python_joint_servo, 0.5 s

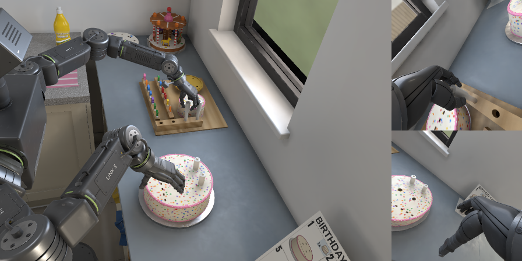R joints 133 56 -114 128 80 -73 73, 462 -180 1181, 0 0 -100, 100 0 0, 81, tips 13 -10 103, 18 89 104, 3 90 105, -11 90 102, -24 88 86. L joints 92 57 -106 69 106 -41 -16, 634 376 1001, 0 0 -100, -93 38 0, 23, tips 13 -22 105, 20 -58 105, 5 -58 105, -9 -34 55, -18 -33 50. Torso joints 783. Base. Camera 371 -753 1909, 20 72 -67, 98 -16 12
right.servo_j([2.321, 0.977, -1.996, 2.238, 1.400, -1.268, 1.277])
right.gripper.move(0.081)
right.move_thumb(0.013, -0.010, 0.103)
right.move_index(0.018, 0.089, 0.104)
right.move_middle(0.003, 0.090, 0.105)
right.move_ring(-0.011, 0.090, 0.102)
right.move_little(-0.024, 0.088, 0.086)
left.servo_j([1.608, 0.995, -1.853, 1.211, 1.855, -0.708, -0.284])
left.gripper.move(0.023)
left.move_thumb(0.013, -0.022, 0.105)
left.move_index(0.020, -0.058, 0.105)
left.move_middle(0.005, -0.058, 0.105)
left.move_ring(-0.009, -0.034, 0.055)
left.move_little(-0.018, -0.033, 0.050)
torso.move(0.783)
base.move(0.000, 0.000, 0.000)

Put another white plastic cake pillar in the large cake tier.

right.servo_j([2.321, 0.976, -1.996, 2.237, 1.401, -1.269, 1.276])
left.servo_j([1.600, 0.992, -1.855, 1.206, 1.858, -0.700, -0.289])
left.gripper.move(0.001)
left.move_thumb(0.013, -0.025, 0.104)
left.move_index(0.020, -0.051, 0.105)
left.move_middle(0.005, -0.053, 0.105)
left.move_ring(-0.009, -0.033, 0.055)
left.move_little(-0.018, -0.033, 0.051)
